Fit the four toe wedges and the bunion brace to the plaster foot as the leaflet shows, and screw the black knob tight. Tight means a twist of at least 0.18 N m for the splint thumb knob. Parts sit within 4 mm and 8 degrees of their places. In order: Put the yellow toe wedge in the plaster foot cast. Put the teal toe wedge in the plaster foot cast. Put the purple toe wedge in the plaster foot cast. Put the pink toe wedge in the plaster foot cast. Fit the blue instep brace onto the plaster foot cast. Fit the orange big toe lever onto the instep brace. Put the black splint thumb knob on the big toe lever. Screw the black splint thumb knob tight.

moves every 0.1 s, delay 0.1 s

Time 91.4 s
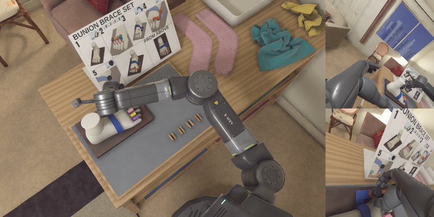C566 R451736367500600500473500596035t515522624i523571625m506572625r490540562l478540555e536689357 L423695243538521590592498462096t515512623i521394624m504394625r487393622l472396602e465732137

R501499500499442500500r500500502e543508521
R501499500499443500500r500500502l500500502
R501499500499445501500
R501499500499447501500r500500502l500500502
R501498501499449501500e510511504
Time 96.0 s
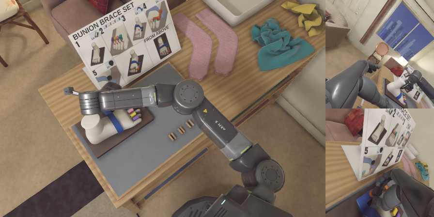C566 R450736366500600500525499597032t515523624i523569625m505570626r490541557l478540553e526689351 L423696243538521590592498462096t515512623i521394624m504394625r487393622l472396602e465732137

R502499501499442500500l501498503
R502499500499443500500i500501500r500500502l501498503e546504526
R501500500500443501500r500500502
R501499500500443501500r500500502
R501499500499444501500r500500502l500500501
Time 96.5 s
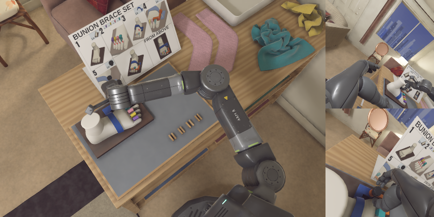C566 R451736366501600500436500577035t515522624i524572625m506572626r490540563l479538557e547691363 L423695243538521590592498462096t515512623i521394624m504394625r487393622l472396602e465732137

R501498501499446501500r500500502l500500501e522511509
R500498501499449501500r500500502
R500499501500450501500l500501501
R500499501499451501500
R501499501500451501500l500501501
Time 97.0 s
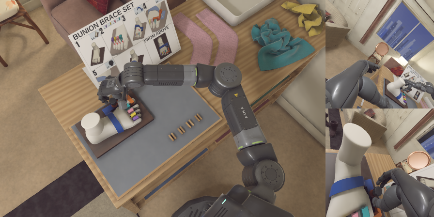C566 R451736366501600501400501501035t515522624i524572625m506572626r490540566l478538559e552697365 L423695243538521590592498462096t515512623i521394624m504394625r487393622l472396602e465732137

R501499500500448500500
R501499499500445500500t500502500i500498500m500498500
R500499498499452500500t500505500i500495500m500494500
R500499499500462501500i500495500
R501498499500478501500t500505500i500495500m500494500
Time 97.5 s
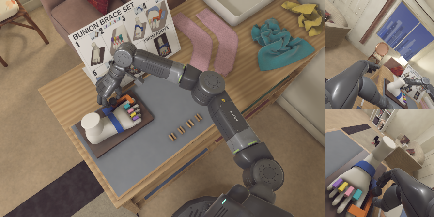C566 R451736367500600500431500428029t515524624i524569626m506568626r490540566l478539559e533700357 L423696243538521590592498462096t515512623i521394624m504394625r487393622l472396602e465732137

Rt500504500i500495500m500494500
Rt500505500i500495500m500494500
R502499500501500499500t500499500i500494500m500500499
Rt500504499i500498499m500497498
Rt501513496i499496498m500494497r500500498l501500499
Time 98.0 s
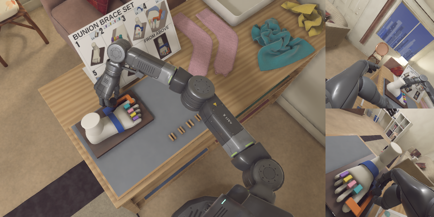C566 R451736367500600500441500419023t515525625i524563626m506564626r490540566l478539559e530699355 L423695243538521590592498462096t515512623i521394624m504394625r487393622l472396602e465732137

Rt502519495i499495498m500492498r500500497l501500497
R501500500500504500500i499494498
R501500500500512501500t502516496i499493498m499492497r500500497
R501501500500525500500r500500497l501501498
R502501501500540500500t502517496m499491497l501501498
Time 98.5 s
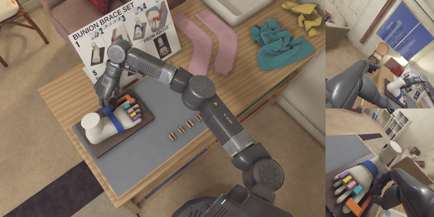C566 R450736366500600500433500425020t515528624i524563625m506563625r490540563l479539556e536700358 L423695243538521590592498462096t515512623i521394624m504394625r487393622l472396602e465732137

R502501501500549500500t502519494i498491497m500490496r500500497l500501498
R502501500500552501500t502521493i498490497m500489496r500500497l500500498e541495516
R502501500500551501500t502521493l500500498
R501501499500550501500r500501497l500501498
R501501499500549500500l500501498
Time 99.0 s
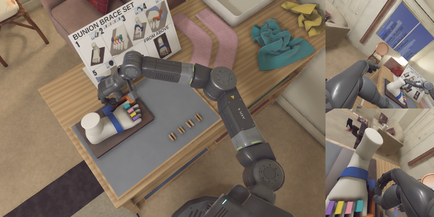C566 R451736367500600500400500495020t515529624i524563625m506563625r490540559l479540553e553698365 L423695243538521590592498462096t515512623i521394624m504394625r487393622l472396602e465732137

R501501500500550500500e494496498
R501501500500555500500
R501501500500558500500t503521493r499501499l500501499
R500501500500560499500
R500501500500560499500e454489479
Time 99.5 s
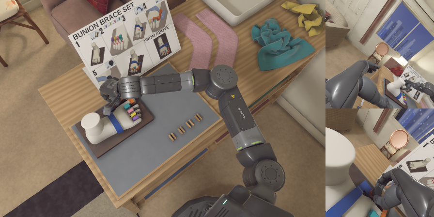C566 R451736366499600500432500573020t514529624i524563625m506563625r490541556l478542551e545696362 L423695243538521590592498462096t515512623i521394624m504394625r487393622l472396602e465732137

R500501500501560499500r500502499
R501500500501560499500e449492469
R501501500500559499500
R502501500500555499500e453495463
R502501499500543499500e463492467
